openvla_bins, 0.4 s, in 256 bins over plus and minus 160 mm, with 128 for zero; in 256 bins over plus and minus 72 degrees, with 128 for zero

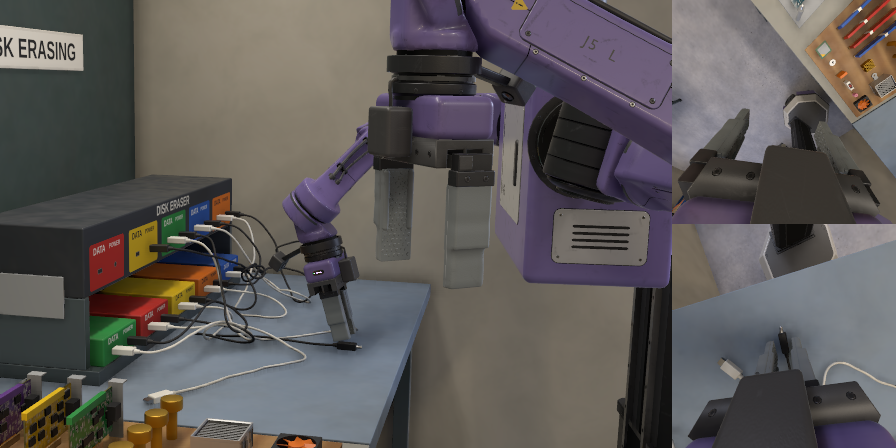R 12 173 1462, 25 97 8, -27 14 -95, 23. L 69 25 687, -2 99 16, -42 -15 89, 94. Base. Camera 1292, 2 -99 -16

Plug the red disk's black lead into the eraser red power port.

128 135 129 128 128 128 62 128 128 128 128 128 128 255 128 128 128
